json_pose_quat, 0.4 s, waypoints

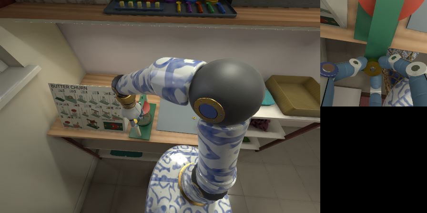R 299 306 191, -1 1 -100, -36 -93 0, 20, tips 0 -19 146, 16 7 145, -12 12 146. Base. Camera 13 156 737, 58 4 -81, 7 -100 0
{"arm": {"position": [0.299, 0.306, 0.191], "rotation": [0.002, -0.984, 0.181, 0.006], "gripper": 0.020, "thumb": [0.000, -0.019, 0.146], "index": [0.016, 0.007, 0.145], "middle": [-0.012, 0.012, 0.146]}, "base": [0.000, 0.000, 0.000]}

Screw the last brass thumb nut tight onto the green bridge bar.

{"arm": {"position": [0.299, 0.307, 0.193], "rotation": [0.002, -0.987, 0.161, 0.006], "thumb": [0.000, -0.020, 0.146], "index": [0.018, 0.007, 0.146], "middle": [-0.013, 0.012, 0.146]}}
